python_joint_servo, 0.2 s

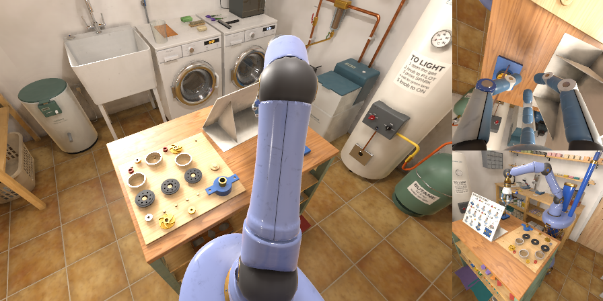R joints 34 35 -4 75 3 70 -35, 494 -324 222, 1 0 -100, 100 -6 1, 26, tips 0 -21 146, 18 10 147, -18 11 146. Torso joints 592. Base. Head -29 49. Camera 9 114 754, 58 -32 -75, -48 -88 0
arm.servo_j([0.600, 0.609, -0.072, 1.304, 0.054, 1.222, -0.615])
arm.gripper.move(0.026)
arm.move_thumb(0.000, -0.021, 0.146)
arm.move_index(0.018, 0.010, 0.147)
arm.move_middle(-0.018, 0.011, 0.146)
torso.move(0.592)
base.move(0.000, 0.000, 0.000)
head.move(-0.499, 0.849)

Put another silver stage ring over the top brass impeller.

arm.servo_j([0.504, 0.569, -0.066, 1.380, 0.056, 1.186, -0.484])
arm.move_thumb(0.000, -0.020, 0.147)
